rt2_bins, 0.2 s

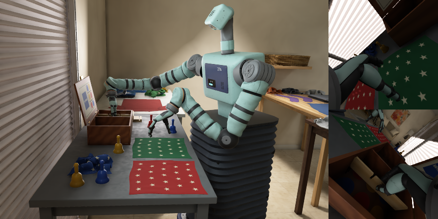R 534 -367 79, -3 6 -100, 29 96 5, 0, tips 13 31 104, 17 44 106, 4 44 104. L 405 -2 80, 0 0 -100, -100 0 0, 81, tips 13 10 103, 18 -89 104, 3 -89 105. Base. Camera 874 1062 478, -40 -88 -24, -91 41 3

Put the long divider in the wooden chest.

0 127 128 126 128 128 128 255 128 128 128 128 128 128 128 128 128 128 128 128 128 128 128 0 128 128 128 128 128 128 128 128 128 128 128 128
